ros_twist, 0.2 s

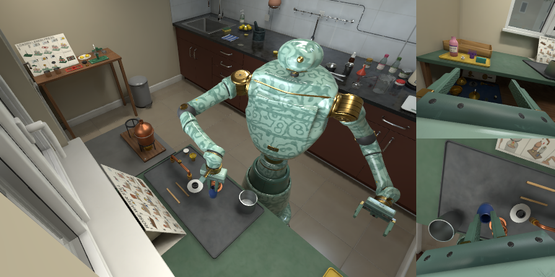R 491 -176 169, 10 2 -99, 16 -99 0, 22. L 290 498 85, 95 -31 -7, -31 -95 -5, 110. Base. Camera 1023 108 1058, -63 -36 -69, -48 88 -2

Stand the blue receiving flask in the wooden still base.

right_twist: {linear: {x: 0.000, y: 0.000, z: 0.000}, angular: {x: 0.00, y: 0.00, z: 0.00}}
right_gripper: {position: 0.018}
left_twist: {linear: {x: 0.000, y: 0.000, z: 0.000}, angular: {x: 0.00, y: 0.00, z: 0.00}}
left_gripper: {position: 0.110}
cmd_vel: {linear: {x: -0.023, y: -0.040}, angular: {z: 0.00}}
